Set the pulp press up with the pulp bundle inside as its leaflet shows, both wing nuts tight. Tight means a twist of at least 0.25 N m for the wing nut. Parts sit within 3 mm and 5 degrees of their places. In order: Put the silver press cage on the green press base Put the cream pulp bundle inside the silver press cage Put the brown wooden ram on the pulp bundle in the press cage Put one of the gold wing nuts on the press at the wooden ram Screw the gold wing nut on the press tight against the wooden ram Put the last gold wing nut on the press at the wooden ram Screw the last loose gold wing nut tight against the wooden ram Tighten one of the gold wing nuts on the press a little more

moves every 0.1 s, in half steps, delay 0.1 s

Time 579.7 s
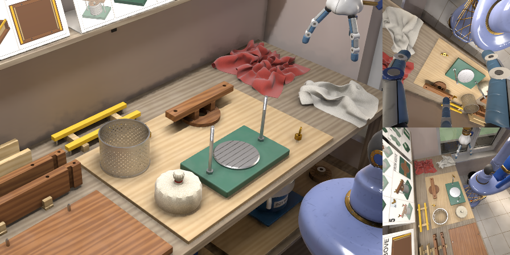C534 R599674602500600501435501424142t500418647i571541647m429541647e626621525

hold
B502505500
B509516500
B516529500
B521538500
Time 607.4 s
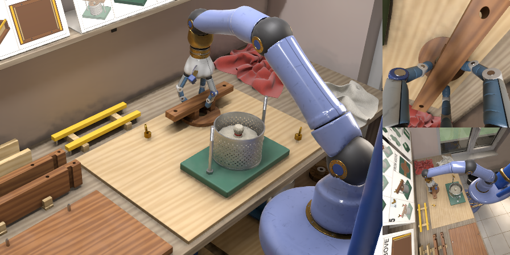C534 R511741635500600500428500570059t500463647i532519646m467519646e550656567

Rt500503499i496497499m505497499
Rt500508497i491494497m509494497
Rt500512497i488492496m512492496
Rt500511497m509493497
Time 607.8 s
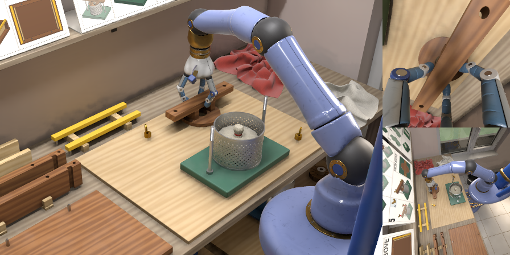C534 R511741635500600500428500570050t500465646i527517645m473517646e550656567

Rt500514496i492492497m508492497
Ri494491498m506492498
Ri495491498m505491498
R500496500t500513497m504491498
R501478498i496490498m504490498
R501454498
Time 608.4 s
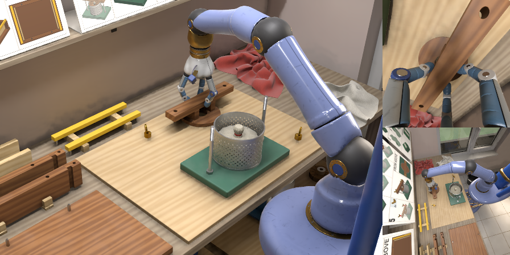C534 R511740635501600500428501570046t500465647i523516645m476516645e550656567

R504426491
R508404484i497490497m503491497
R513398469i492494496m508494496
R519406453
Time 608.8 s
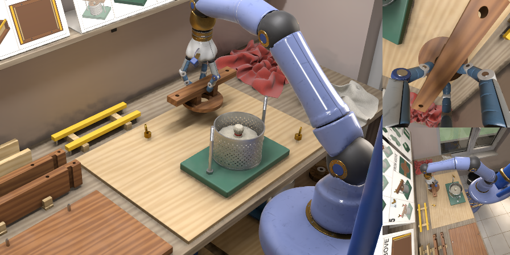C534 R512723632500600500428500570046t500464647i524515645m476515645e553650564

R527420437
R533432425i494491497m505493498
R536448415497500501500
R538462407
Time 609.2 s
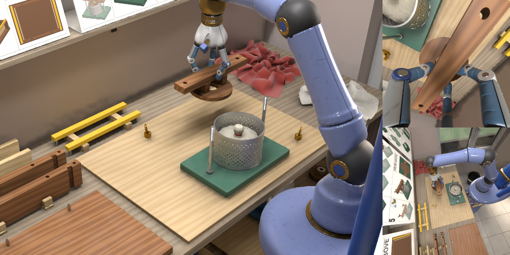C534 R518707618500600501428499570043t500465647i521517644m478516644e561637551

R541472404i496491498m504492498
R542476403
R542480403
R539482403
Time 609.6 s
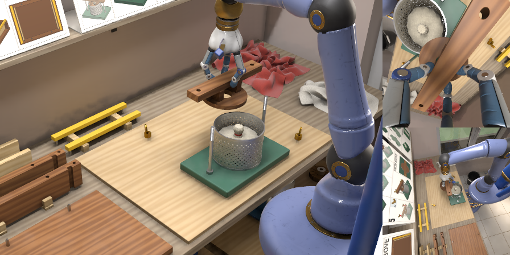C534 R527701597499600501428499569043t500465647i521516645m479516645e575626535

R538494407t500513496i497490497m503491498
R536510415
R522526446
R509534478
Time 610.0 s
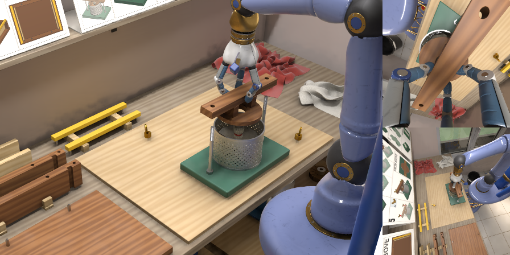C534 R535702578499600501428499570043t500465647i521516645m479516645e590622522

R500524496
R501506498
Ri498491498m501491498
hold
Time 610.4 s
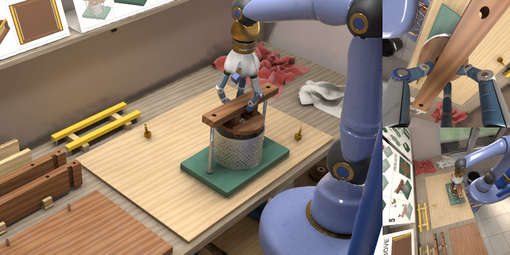C534 R535706577500600500428500569043t500465647i521515645m479515645e591622521

hold
R497502501499500497500
R496506500500500496500
R496508500500500496500
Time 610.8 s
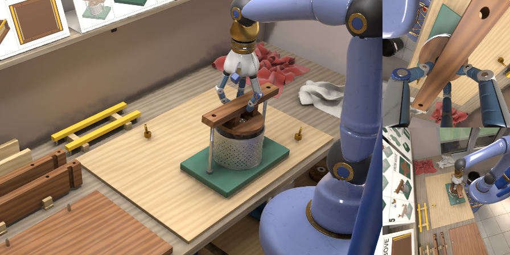C534 R535707577501600500428501569043t500465647i521515645m478515645e590622521

R497508501500500496500i499490498
R499508502
R500508500
R501508498
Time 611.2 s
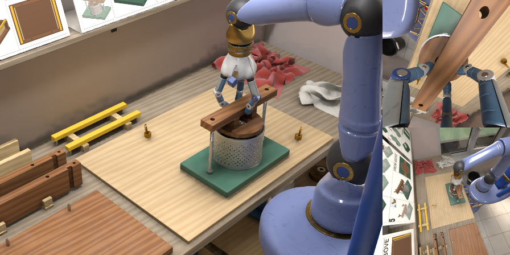C534 R534709577504600500428503569043t500464647i521515645m479515645e588622523

R500508500i499490498m500491498
R500508500
R500508500
R500508500
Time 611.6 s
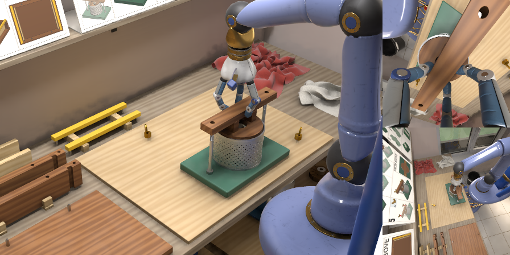C534 R534711577504600500428503569043t500464647i521515645m478515645e587622523

R500508500
R502508501
R500508500i500490498m499491499
R500508500
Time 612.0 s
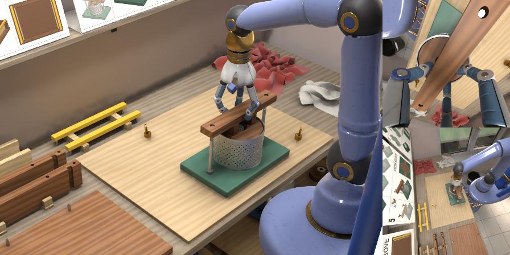C534 R534713577504600500428503569043t500464647i521515645m478515645e587622523

R501508498
R501508498
R500508500
R500508500
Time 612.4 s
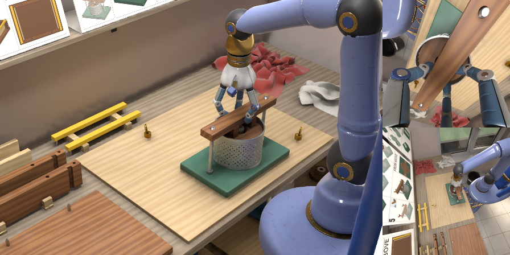C534 R534716577504600500428503569043t500464647i521515645m478515645e586622524

R500508500
R500508500
R500506500
R500498500
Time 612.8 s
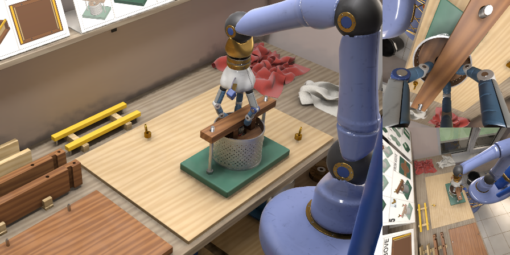C534 R534717577504600500428503569043t500464647i521514644m478514645e585622524

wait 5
Rt500511497i499496499m501496499
R502496501t500503499i500498500m500498500
R502486501501500503500t500499500i501500500m499500500
R500474500500500504500t500499500m498500500
R501470498500500504500t500499500i502500500m498501500
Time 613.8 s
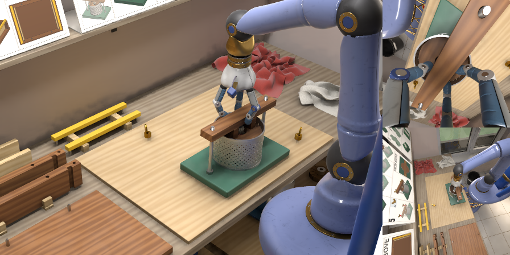C534 R534715577502600500428502569046t500462647i522516645m478515645e586622524

R500474500500500504500t500498500i503501500m497501500
R500486500t500494500i509505501m491504501
Rt500490499i515507501m486507501
Ri514506501m487506501
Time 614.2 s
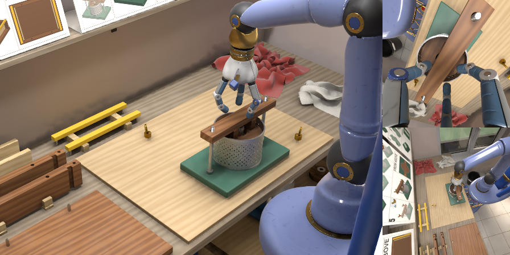C534 R534711577500600500428500569057t500458647i528518645m472518646e589622522

Rt500497500i510504501m491504501
hold
R502496501t500503500i498498500m503498500
R504480502t500508500i491495500m509495500
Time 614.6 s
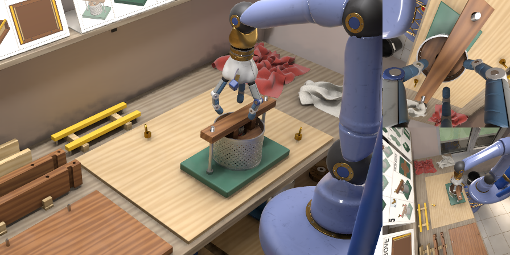C534 R534711577500600500428500569076t500453647i540523646m461523647e589622522

R511466505500498500500t500512500i490494500m510494500
R536464522500494500500t500512500i490494500m510494500
R562472538500490500500t500507500i496498500m504497500
R577488547500488500500t500506500i496498500m503498500
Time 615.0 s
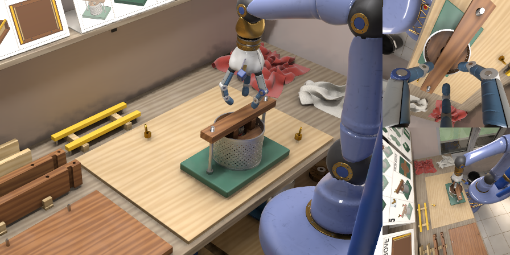C534 R540704580500600500426500567051t500466647i529516646m472516647e591621521

R583504548500486500500t500503499i497498499m504498499
R584510551500486500500t500507498i491495498m510495497
R586512552501486498500t500501500i499500500m501499500
R584518551501484498500t500504499i496498499m503498499
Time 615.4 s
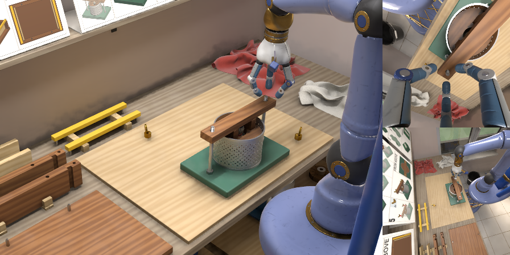C534 R558705591499600500419499559038t500472646i523513645m478513645e594621521

R579528548501484498500t500498501i503502501m496502501
R574544544501484498500
R567560540501484498500
R553572533501486498500m498501501
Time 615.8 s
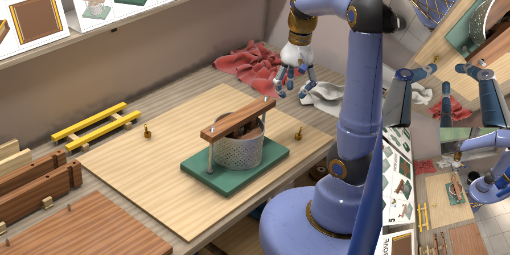C534 R575713601499600499412500548042t500471646i525515646m475514646e592622526

R540584527503488499500
R527590518503488499500
R517588511501490498500
R507570504501494498500
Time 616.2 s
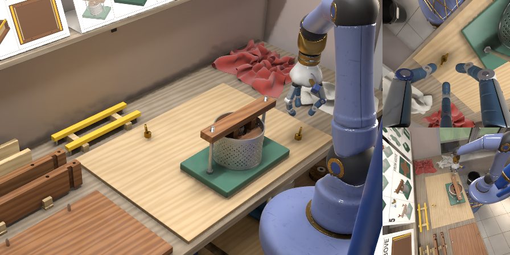C534 R584731606500600499408500540044t500470647i525515646m474515647e586624536

R502548501502496501500
R500524500
R500508500
hold
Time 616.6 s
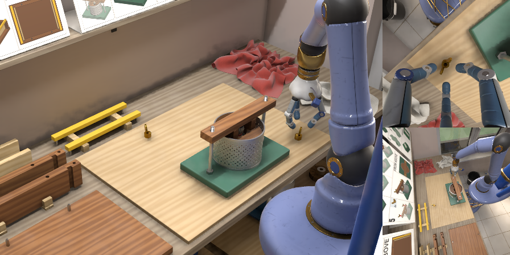C534 R584740607500600500407500537044t500470647i525515646m474515647e583627543

hold
R499518502501504498500
R500536504501506498500
R500544504500504500500
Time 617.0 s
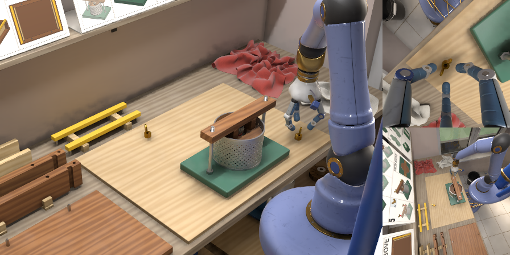C534 R584743607500600500408500539044t500470647i525515646m474515647e582627544

R502542501
R500532500
R500522500
hold
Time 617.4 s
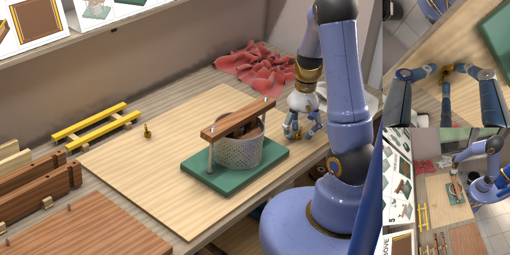C534 R584751607500600500408500540044t500470647i525515646m474515647e580630550

R500502500
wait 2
Rt500505500i496497500m505497500
Rt500511500i491495500m510494500
Rt500512500i490494500m511494500
